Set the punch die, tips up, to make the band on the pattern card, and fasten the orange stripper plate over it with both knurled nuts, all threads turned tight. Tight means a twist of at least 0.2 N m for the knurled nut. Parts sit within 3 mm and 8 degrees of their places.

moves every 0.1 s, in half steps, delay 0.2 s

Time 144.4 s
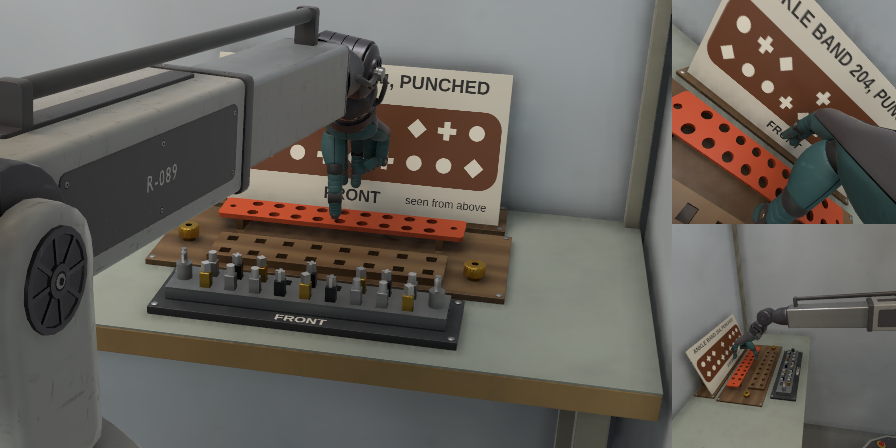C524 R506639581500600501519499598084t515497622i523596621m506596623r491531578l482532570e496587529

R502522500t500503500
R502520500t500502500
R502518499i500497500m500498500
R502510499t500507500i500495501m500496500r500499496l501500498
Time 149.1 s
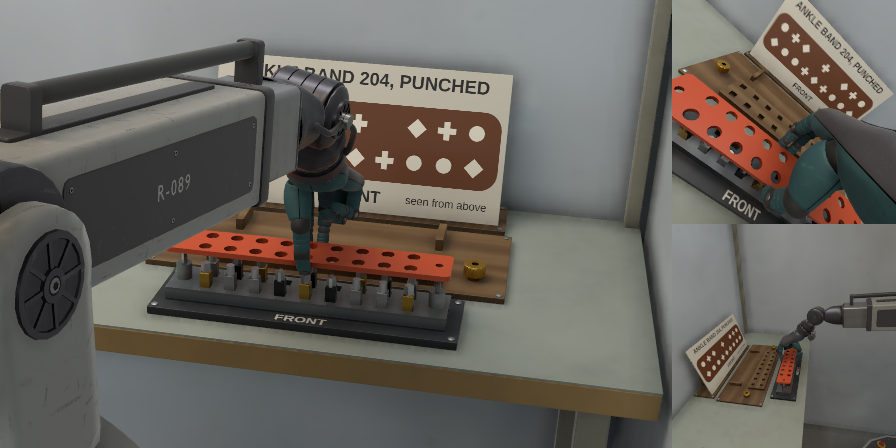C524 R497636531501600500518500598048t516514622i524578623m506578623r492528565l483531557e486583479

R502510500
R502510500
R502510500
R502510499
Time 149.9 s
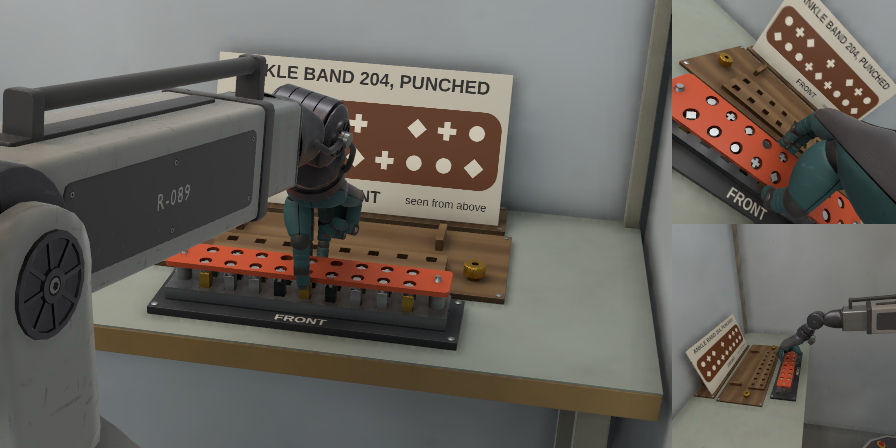C524 R497640531501600500518500598048t516514622i524578623m506577623r492528565l483531557e486586479

hold
hold
Rt501527493i498486498m500485496
Rt500513498i499493500m500493499r500500499
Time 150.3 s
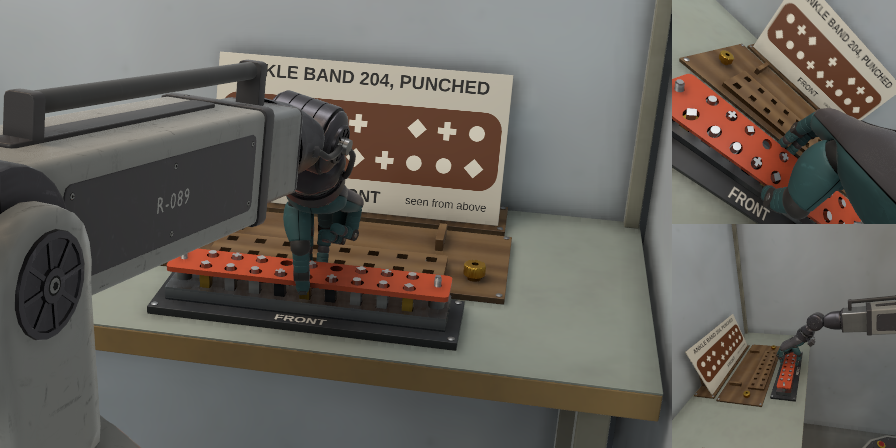C524 R497642531501600500518500598050t515513622i524578623m506578623r492528565l483531557e486588480

Rt500499500i501500500m499500500r500500501
Ri501500500m500501500r499500500
Ri500501500r500500499
Rt500499500m500501500r500500499
Ri500501500m500501500
Rt500495500i500505500m500506500r500500501l500500501
Rt500493499i500508500m500508500r500501506l500499505
Ri500508500m500508500l500500509
Rt500498500r500500505l500500506
Rr500500504l500500505
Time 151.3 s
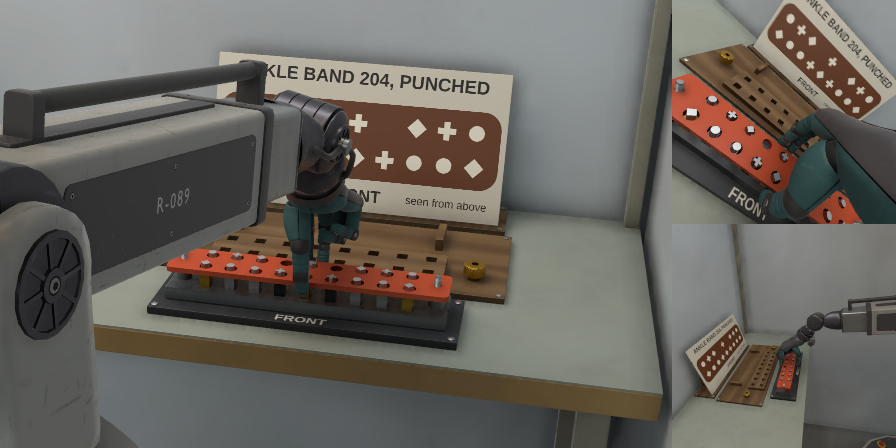C524 R497642531501600500518500598062t516508622i524585623m506585623r492529567l483531558e486588480

Rr499501503l500500504
R502486500r499501503l500500504
R502466500r500501502
R502454499r500501502l500501502
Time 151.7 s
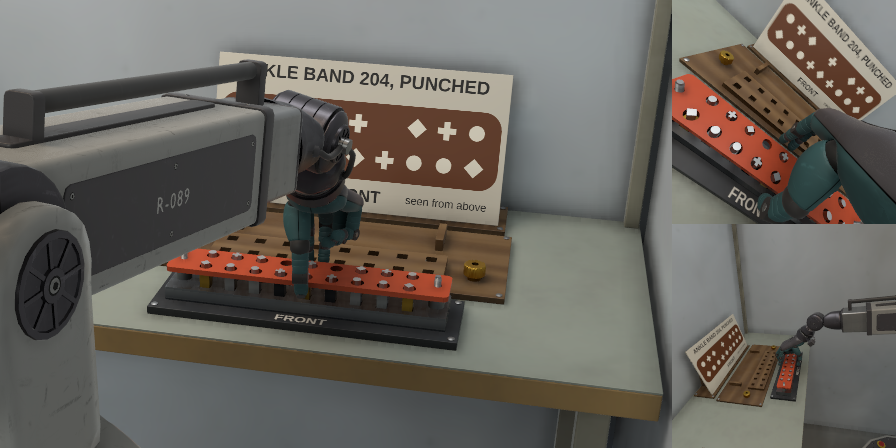C524 R497642531501600500518500598069t515505622i524589623m506589623r492529574l483530566e486588480

R502450499l500501502
R502462500
Rl500501502
hold
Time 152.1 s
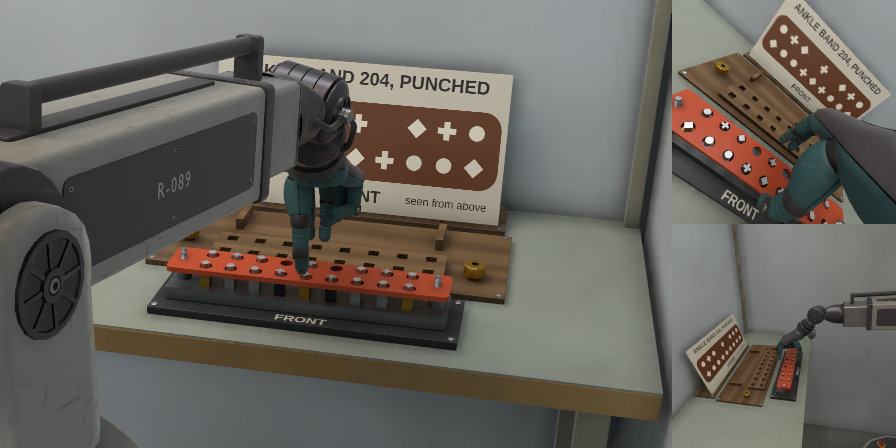C524 R497633530501600500518500598069t516506622i524589623m506589623r492531577l482531569e486580479

R502500500
hold
Ri499501500m500499500
Rt499496500i497505499m499488499
Rt500491500i495510497m499472491
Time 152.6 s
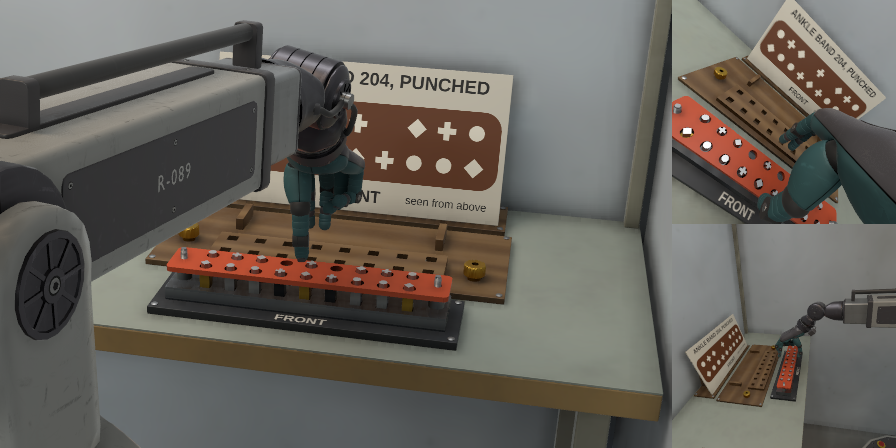C524 R497630531501600500518500598069t516506622i524589623m506589623r491531578l482532570e486578479

Rt500487500i494512497m499459476
Rt500488500i495509497m501464470
Rm501479480
Ri498502499m501490486
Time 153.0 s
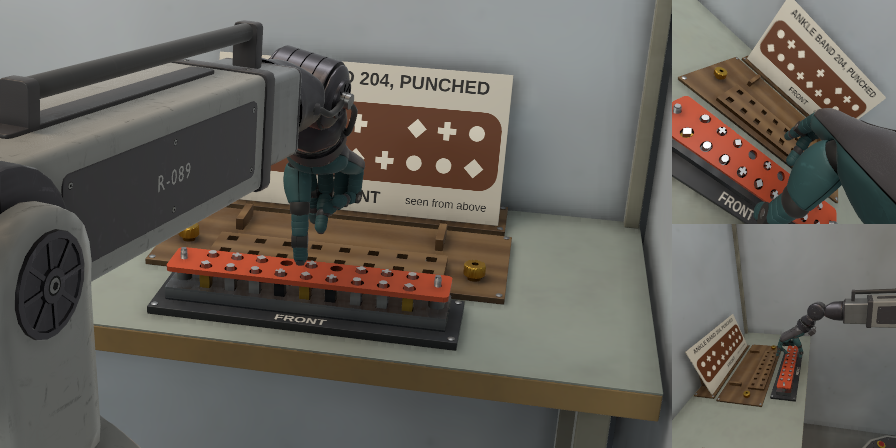C524 R497630531501600500518500598067t515495623i518600620m505553608r491531578l482532570e486579479

Rm501495492
Rt500501500
R494500507500494500500t500504500i500497501m500499498
R485500521500484500500t500508500i500493502
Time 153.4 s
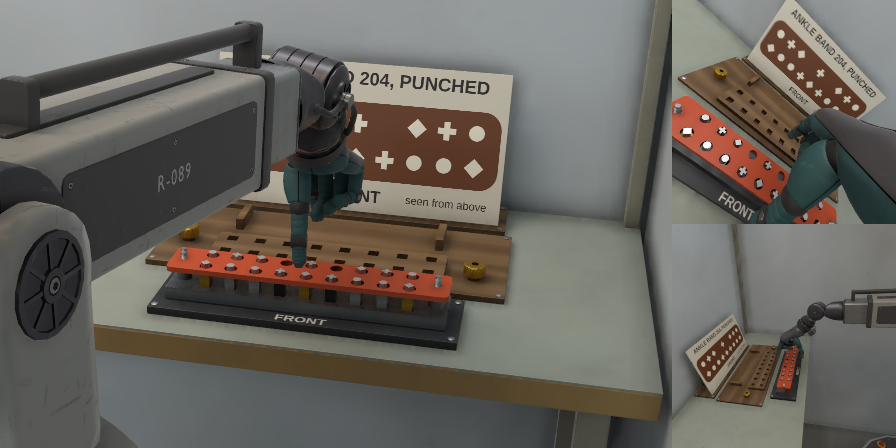C524 R497630531501600500518500598066t515490622i516603619m506537588r491531578l482532570e486579479

R473500533500476500500t500510500i500491503
R467500541500470500500t500510499i499491502
R464500545500466502500t500509497i499491498
R464500545500464502500t500510490i500491492
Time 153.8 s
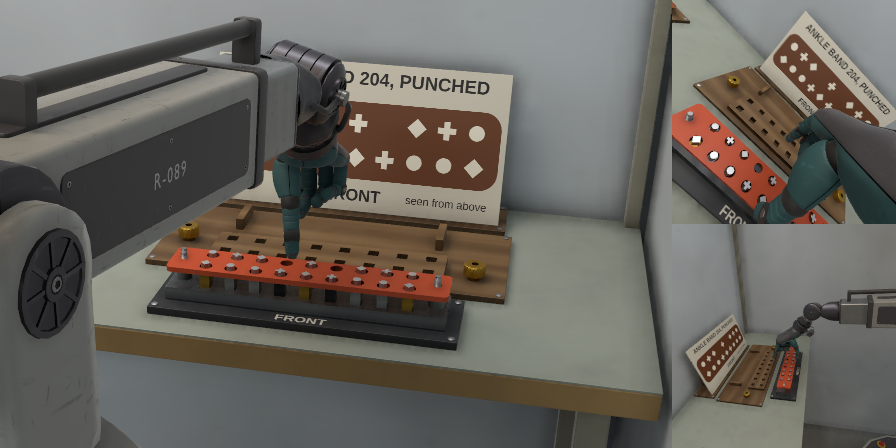C524 R492630536501600500505500600052t515499622i516595621m506537587r491531578l482532570e485579483

R462500544501466502500t500510486i500491487
R462500544501466502500t501510488i502491486
R464500545500464502500t500505493i501491491
R464500545500464500500t501505497i501496496
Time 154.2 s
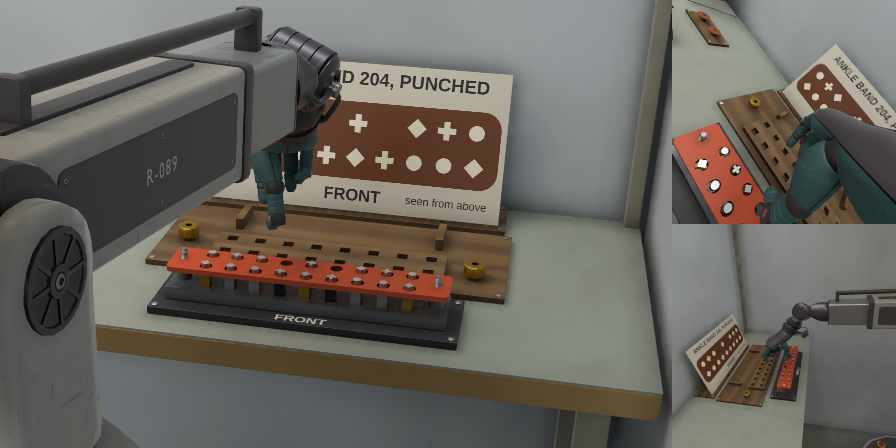C524 R483630545501600500479500598032t516513611i515583612m506537587r491531578l482532570e484579494

R464500545502466500500t500502499i500501500
R464500545501466502500t501506499i501496499m500499498r500500499l501500500
R462500544500466502500t500501500i500498500m500500499r500501500l500501501
R462500544500466502500t500501500i500498499
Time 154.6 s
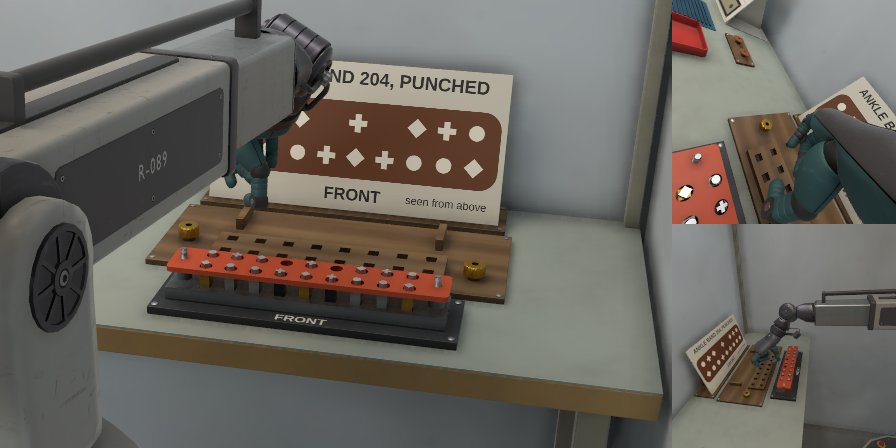C524 R475630555501600500454500589024t516518606i516578606m506536587r491531578l482532570e483579506

R464500545500466502500t500505498i500494498m500499498r500499497l501500498
R464498545501466502500t500501499i500500499m500500501r500499500l501500500
R465502543501466502500i500501500l500500501
R465512541500466502500r500500501
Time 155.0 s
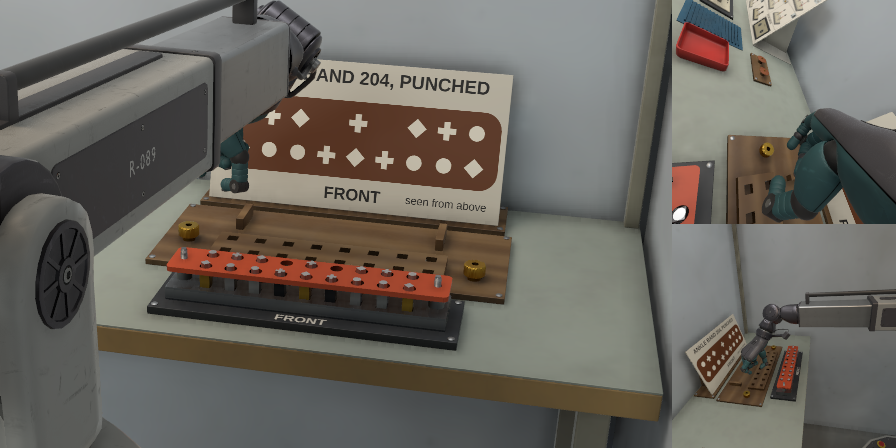C524 R466631565501600500432501573017t516523605i517572604m506536585r492531577l482532569e481579521

R471526534500466502500i500501501
R483542520500466500500t500499500
R494548509500474500500
R499544504501486502500
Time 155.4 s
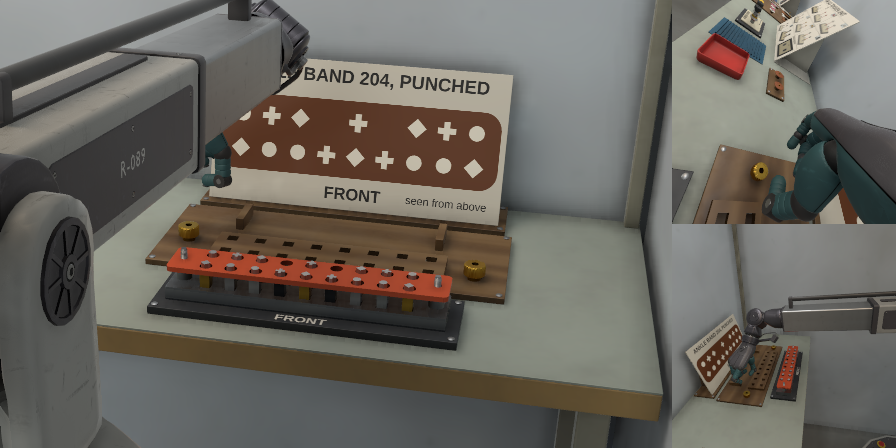C524 R459635573500600500415500553019t516521605i517575605m506536587r492531579l482532570e479582535

R502530500501494502500
R504514499500498500500
hold
hold
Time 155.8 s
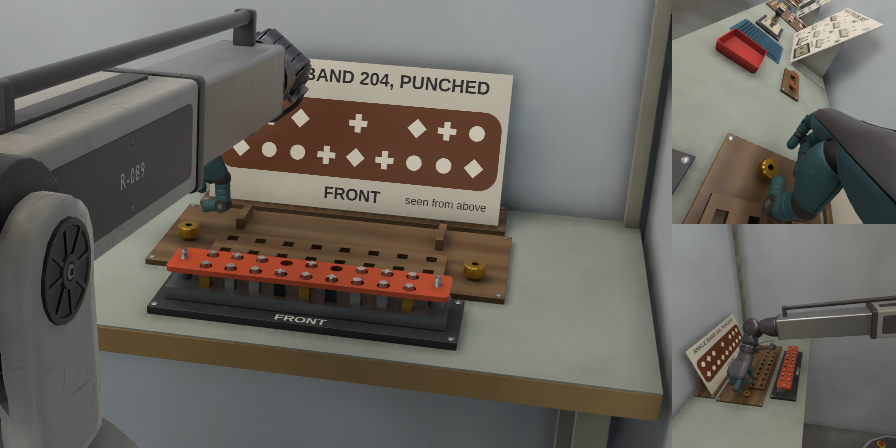C524 R458643574500600501410499544020t517521605i517575605m506536587r492531579l482532570e479590540

R500500498
R500510498
R500520498
R500526498
R500528498
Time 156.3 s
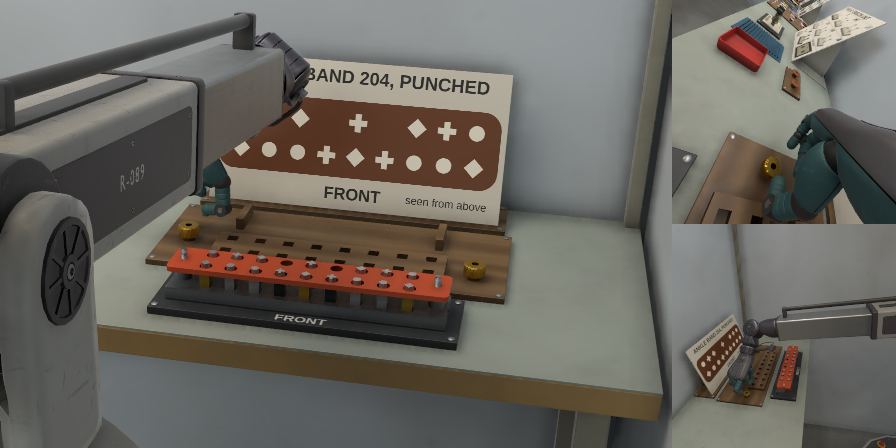C524 R458645574500600500410500544020t517521605i517575605m506536587r492531579l482532570e479591540

R502526499
R502522499
R502514500
hold
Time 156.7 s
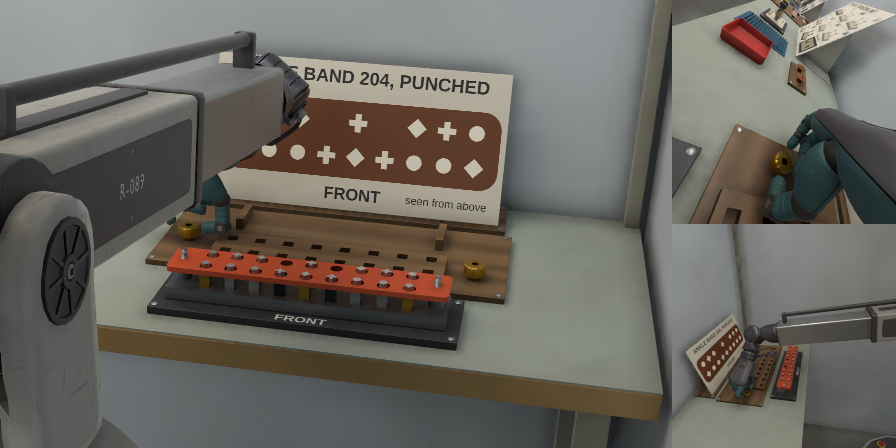C524 R458651573500600500410500544020t517521605i517575605m506536587r492531579l482532570e479597540

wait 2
Rt500503499i500496500
Rt500504499i500495500
Rt501504499i501495500
Rt501504500i501495500
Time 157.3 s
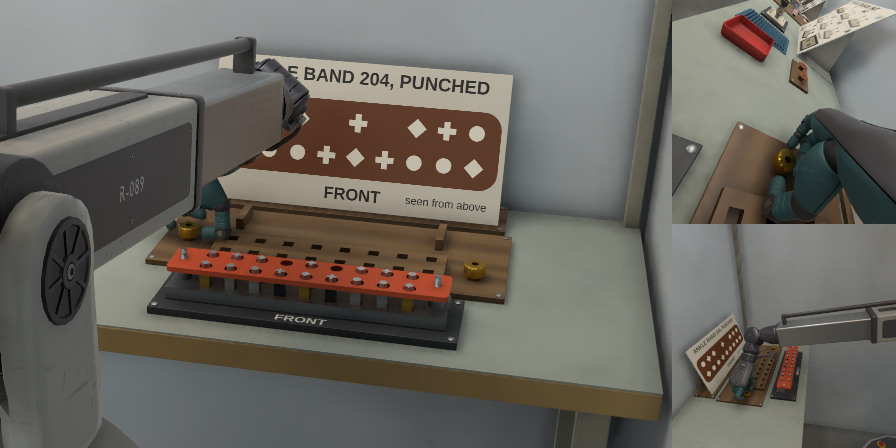C524 R458652574500600500410500544019t517521605i517574605m506536587r492531579l482532570e479598540

Rt501503500i501495500
Rt500503500i500495500
Rt500503499i500495499
Rt500503500i500495499
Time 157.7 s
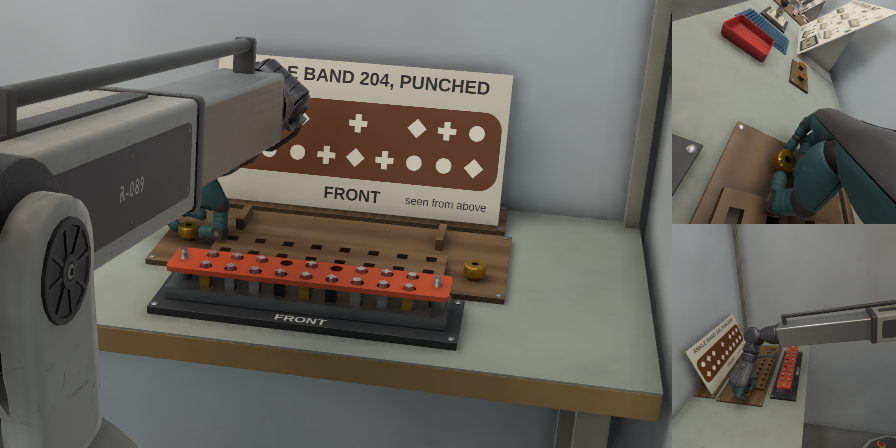C524 R458652574500600500410500544011t517526604i518568605m506536587r492531579l482532570e479598540

Rt500500499i500499499
Rt500502499i500497498m500499498r500500497l501500499
Rt500505498i501494497m500498496r500499496l502499496
Rm500498496r500499496
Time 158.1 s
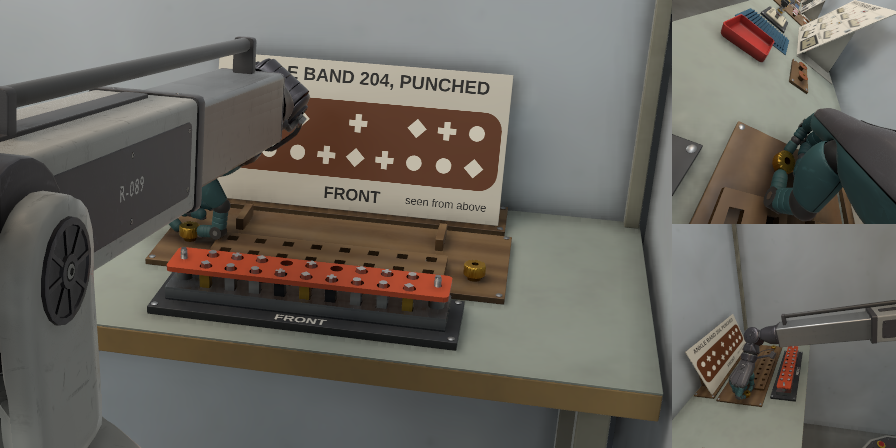C524 R458652574500600500410500544009t517527604i518565605m506536587r492531578l482532570e479598540

R502492499t501506498i502492497m500498496r500499496l502499496
R502480499m500498496r500499496l501499496
R502466499500498500500m500499496r500499496l501499496
R502452500500496500500t500506497m500499496r500499496l501499496
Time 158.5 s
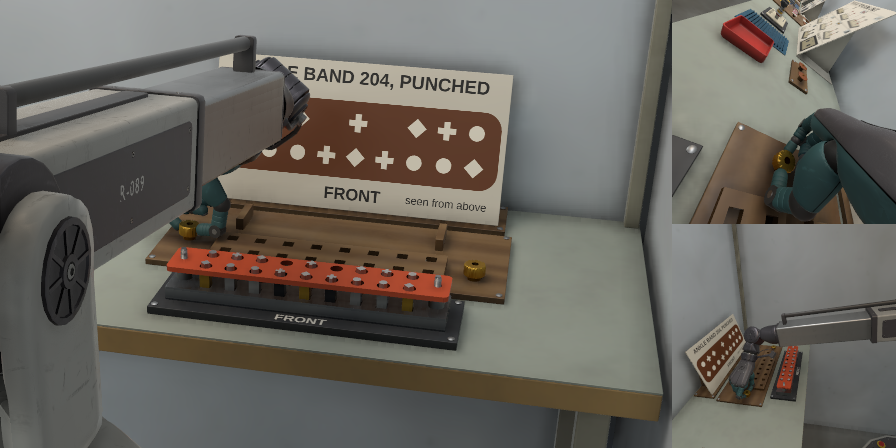C524 R458651573500600501410500544005t518528605i519564605m506534582r492530574l483531565e479598540

R502446500500488500500m500499496r500499496l501500496
R501450496500474500500m500499496r500499496
R502454490500466500500m501499496r500499496
R503460478500464502500m501500496r500499496l500501498
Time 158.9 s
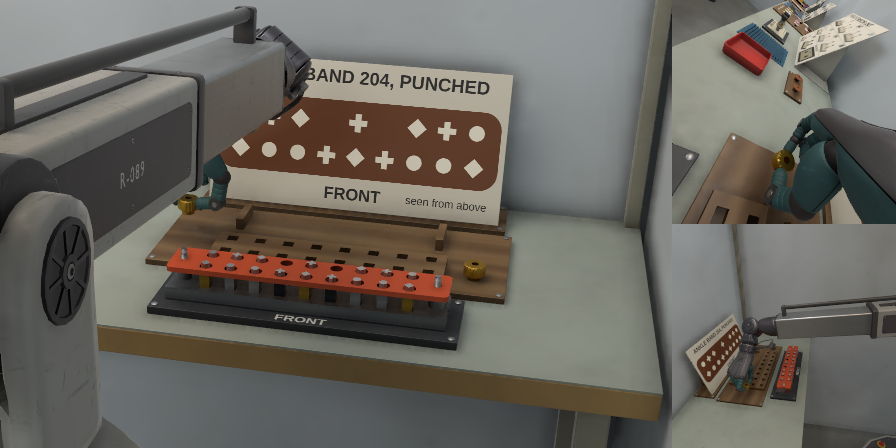C524 R458641573500600501407500537004t518529605i519564605m506532577r492529570l484530560e479590541

R504470468500464502500
R504484458498464500500
R505494454498464500500m500501498r500501498
R506498452498464500500
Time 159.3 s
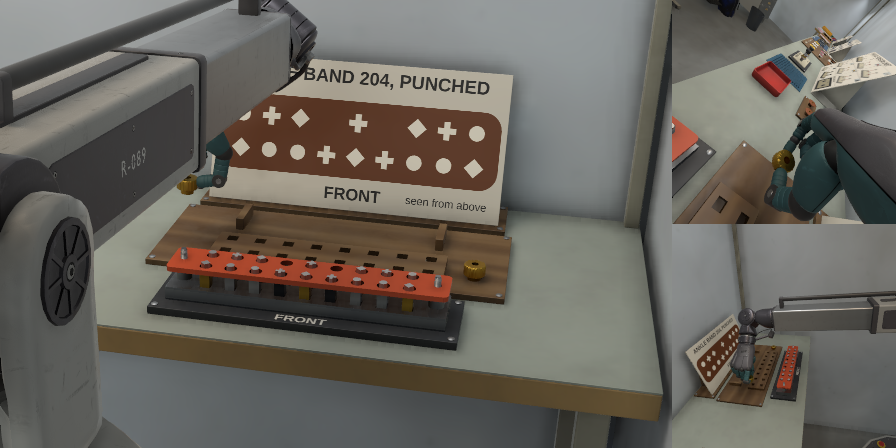C524 R458633568500600501401500511004t518529605i519564605m507532572r492528566l483531557e481582543

R506500452498464500500
R504500451498464501500i500493496m500500499r500501497
R504500451498464501500
R504500451500464500500
